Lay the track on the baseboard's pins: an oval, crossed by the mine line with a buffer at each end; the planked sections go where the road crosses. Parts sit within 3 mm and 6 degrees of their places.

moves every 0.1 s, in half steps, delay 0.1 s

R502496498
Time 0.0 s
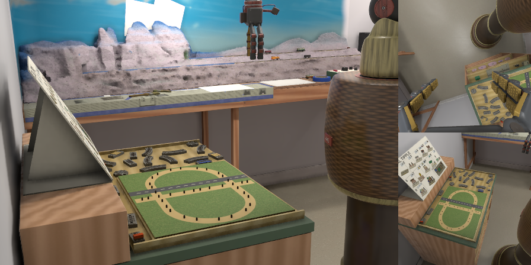C514 R549537662500600500506500400132e605400604

B503497500
B511490500
B521481500
B528475500
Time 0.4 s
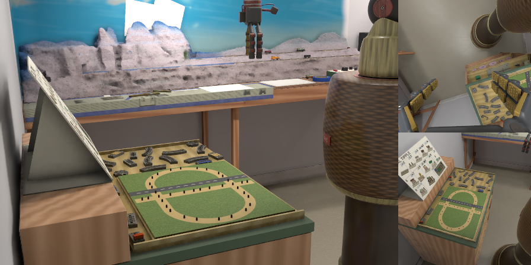C514 R547537663500600500506500400132e603400605

B530473500
B526477500
B517485500
hold
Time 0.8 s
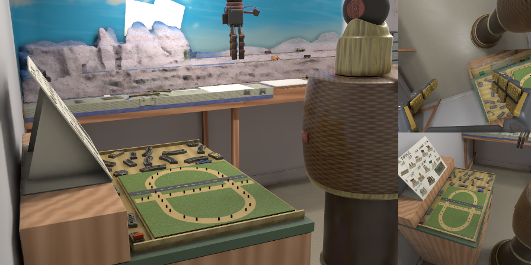C514 R532538675501600499506499400132e589400616

R518488485
hold
hold
hold
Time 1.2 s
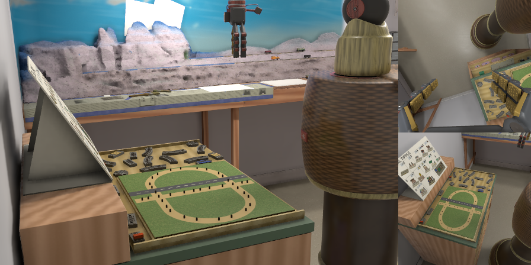C514 R535536673500600500506500400132e590399615

hold
hold
hold
hold
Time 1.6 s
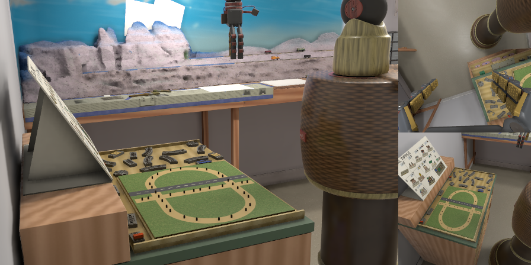C514 R533538674500600500506500400132e589400616

hold
R495504493500500500460
R485514486500498500460
R472528471500496500460
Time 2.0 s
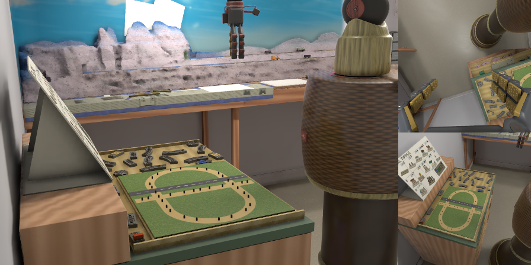C514 R533538673500600500507500400132e589400616

R461540456500494500500
R449552444500494500500
R442560438500494502460
R439564435500492502460
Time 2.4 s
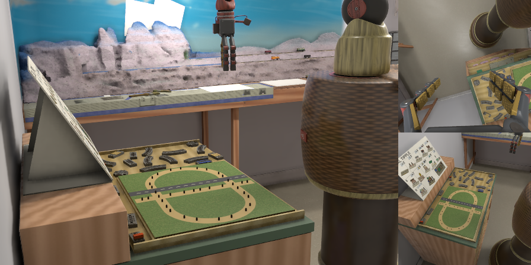C514 R522550662501600500511500401115e579405616

R439564435500492502460
R439564435500492502460
R439566435499492504460
R439564435501492504460
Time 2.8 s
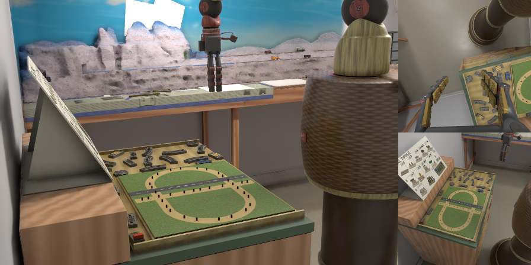C514 R508564649501600500517500401078e565413615

R439564435500492502460
R437564435500492502464
R437564435500492502500
R437564435500492502500
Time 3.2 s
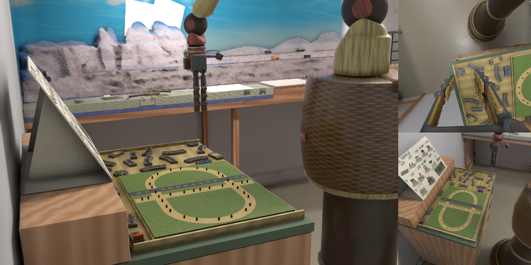C514 R495578636501600500522500402042e552424611

R439564435499492504500
R441566436499492504500
R442568440500492502500
R448566448500494502500
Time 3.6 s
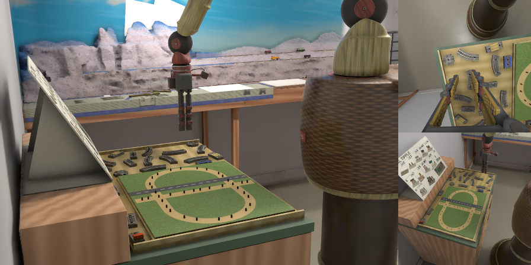C514 R482593623501600500528500404033e539437606

R460558460500494502500
R479542477
R492528490
R500512498499500504500
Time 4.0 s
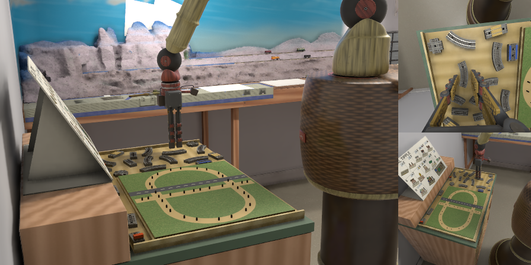C514 R476604617501600500530500405033e532446603

hold
hold
hold
hold
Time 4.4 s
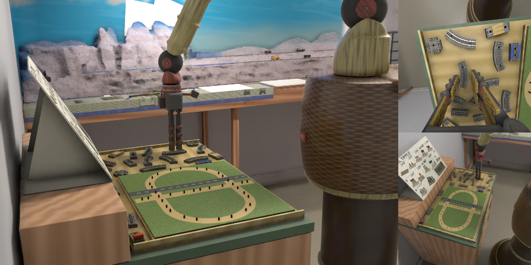C514 R476604617500600500530500405033e532446604

hold
R502494498
R502492498
hold
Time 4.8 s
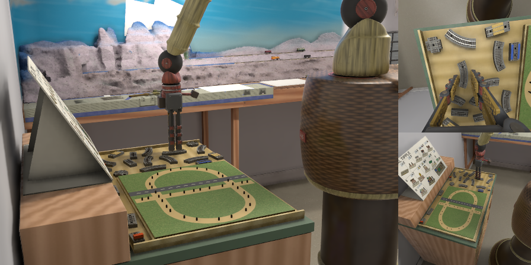C514 R476604617500600500530500405033e532446604

hold
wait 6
R502498500
R502504500
R503508503
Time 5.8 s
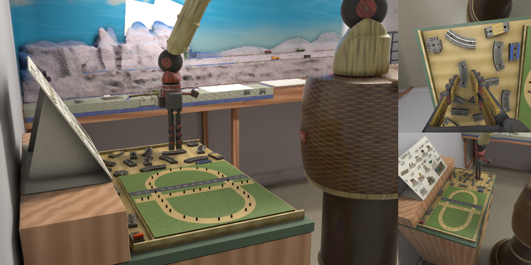C514 R476604617500600500530500405033e532446604

R504508501
R502506500
R502508498
R502508498
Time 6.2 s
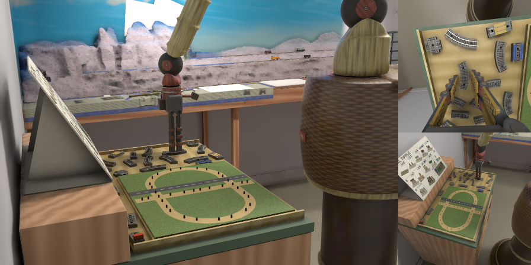C514 R476606618500600500530500405033e531448604

R502508498
R500508498500500500483
R502506498
R502502498
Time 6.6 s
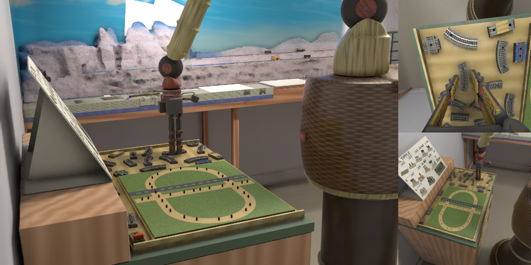C514 R476609618500600500530500405033e531450604

R502498500
hold
hold
hold
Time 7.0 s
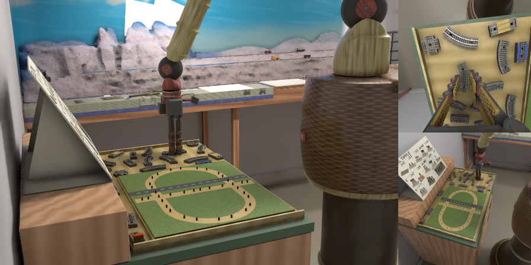C514 R476609618500600500530500405024e530450604

hold
hold
R502486498500500500490
R503474495
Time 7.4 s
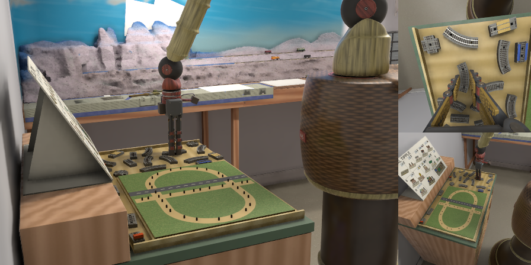C514 R476609618500600500530500405024e531450604

R508456483500498500500
R516448465500496500500
R525454434500492500500
R533470409500490498500
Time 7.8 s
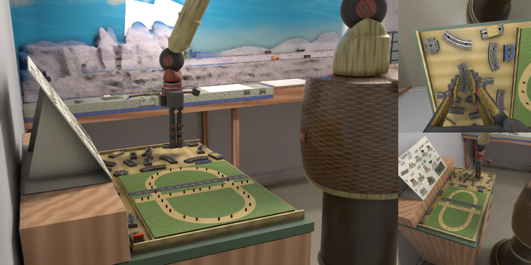C514 R479600611500600500533500406023e535441599

R537486398500490498500
R536494395500490500500
R539498396498490500500
R539498398498490500500
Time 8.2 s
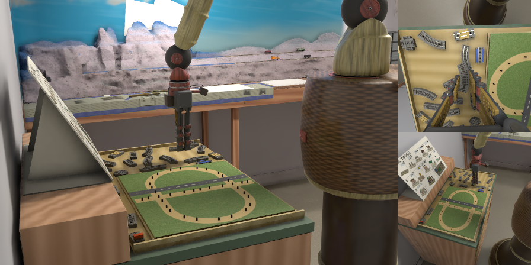C514 R486599589500600501540501408023e537437586

R539496398498490500500
R537496398498490500500
R539498398498490500500
R537498398498490500500
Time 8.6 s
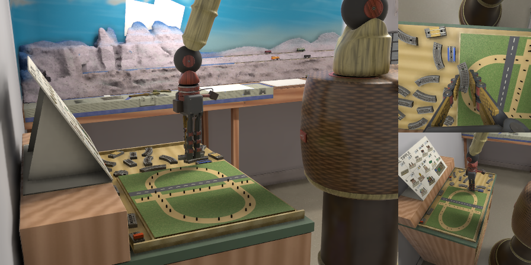C514 R494599567500600501546501411023e540434572

R537498398498490500500
R537496400498490500500
R539496400498490500500
R539496400498490500500
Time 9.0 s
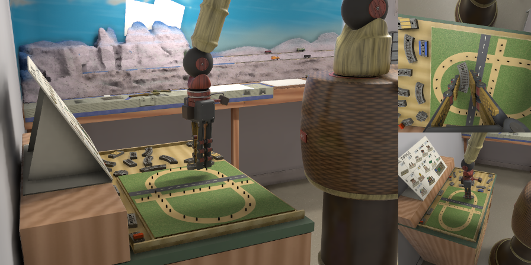C514 R501599546500600501553501415023e544434558

R539498400498490500500
R537498400498490500500
R537498398498490500500
R537496398498490500500
